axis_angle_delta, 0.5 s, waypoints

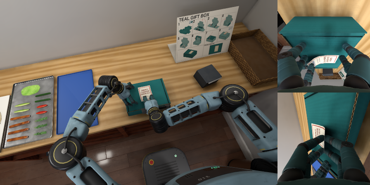R 493 94 973, 75 -1 -67, -67 1 -75, 0, tips 19 -4 131, 19 7 130, -19 6 130, -19 -5 130. L 542 176 965, 1 -42 -91, 100 -2 2, 86, tips 18 52 130, 19 -50 131, -19 -51 131, -19 51 131. Base. Camera 227 195 1681, 41 -8 -91, -23 -97 -2

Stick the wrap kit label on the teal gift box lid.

right position: 0.3 0.0 0.0; rotation: -0.32 0.90 -0.29 0.1; thumb: 0.0 1.1 -0.6; index: 0.0 -1.4 -0.7; middle: 0.0 -1.2 -0.6; ring: 0.0 1.5 -0.8
left position: 0.1 0.0 -0.7; rotation: -0.23 0.97 0.01 1.0; gripper: 8.4; thumb: 0.1 -0.2 0.1; index: 0.0 0.0 0.0; middle: 0.0 0.1 0.0; ring: 0.0 0.0 -0.1
base: 0.0 0.0 0.0
